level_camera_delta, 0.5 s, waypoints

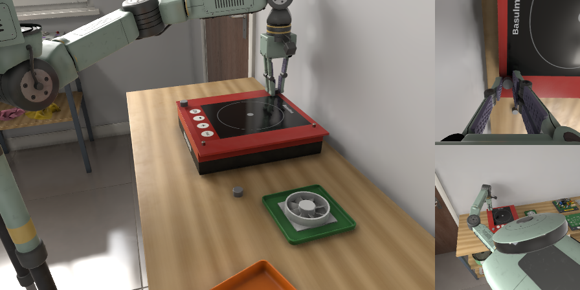R 155 354 945, 0 100 -1, -96 0 -28, 19. Base. Camera 441, -2 50 87, 100 3 0

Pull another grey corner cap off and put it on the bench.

R494481509500500500491 B500500500
